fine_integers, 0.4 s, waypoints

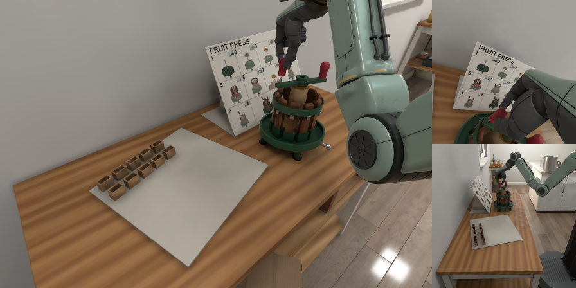R 610 -328 293, 3 -2 -100, 85 -52 4, 10, tips 20 34 148, 21 73 150, 8 53 76, -13 51 67. Base. Camera 231 245 518, 60 -51 -61, -66 -75 -1
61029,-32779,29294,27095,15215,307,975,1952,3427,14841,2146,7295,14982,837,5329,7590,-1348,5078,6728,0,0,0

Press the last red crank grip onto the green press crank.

61281,-32929,28816,27208,15281,59,0,2128,5099,14352,2395,5646,14428,836,5330,7579,-1344,5046,6784,1,0,-5
